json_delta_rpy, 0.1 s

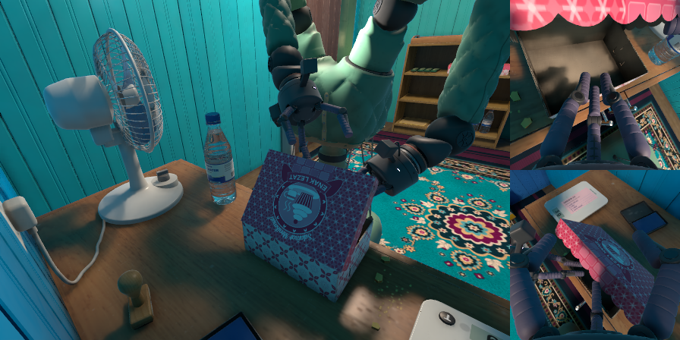R 613 291 216, 50 69 -52, 85 -30 43, 102. L 576 324 92, 72 -50 -48, -6 -74 67, 17. Camera 983 514 401, -61 -64 -46, -70 71 -7

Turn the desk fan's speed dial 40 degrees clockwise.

{"right": {"position": {"x": 4.8, "y": 0.6, "z": 5.1}, "rotation": {"roll": 0.1, "pitch": -0.2, "yaw": 0.0}}}
